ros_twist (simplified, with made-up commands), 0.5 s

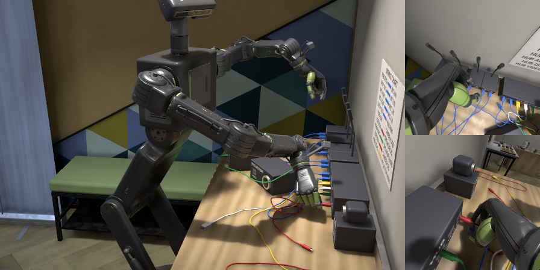R 552 -1 30, 41 10 -91, 27 -96 2, 0, tips 18 36 106, 19 54 108, 6 44 70, -10 40 63, -21 39 56. L 418 390 292, 29 -47 -83, -60 -77 23, 13, tips 15 -27 124, 15 -67 125, 7 -43 74, -10 -40 66, -21 -39 60. Base. Camera 846 -1393 794, -44 83 -35, 89 46 0

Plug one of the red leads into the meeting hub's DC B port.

right_twist: {linear: {x: 0.007, y: 0.002, z: 0.001}, angular: {x: 0.00, y: 0.00, z: -0.07}}
right_gripper: {position: 0.000}
right_thumb: {thumb_x: 0.001, thumb_y: 0.007, thumb_z: -0.003}
right_index: {index_x: 0.001, index_y: -0.006, index_z: -0.003}
right_middle: {middle_x: 0.000, middle_y: 0.000, middle_z: -0.010}
right_ring: {ring_x: 0.000, ring_y: 0.002, ring_z: -0.006}
right_little: {little_x: -0.001, little_y: 0.002, little_z: -0.009}
left_twist: {linear: {x: 0.000, y: 0.000, z: 0.000}, angular: {x: 0.00, y: 0.00, z: 0.00}}
left_gripper: {position: 0.013}
left_thumb: {thumb_x: 0.000, thumb_y: 0.000, thumb_z: 0.000}
left_index: {index_x: 0.000, index_y: 0.000, index_z: 0.000}
left_middle: {middle_x: 0.000, middle_y: 0.000, middle_z: 0.000}
left_ring: {ring_x: 0.000, ring_y: 0.000, ring_z: 0.000}
left_little: {little_x: 0.000, little_y: 0.000, little_z: 0.000}
cmd_vel: {linear: {x: 0.000, y: 0.000}, angular: {z: 0.000}}
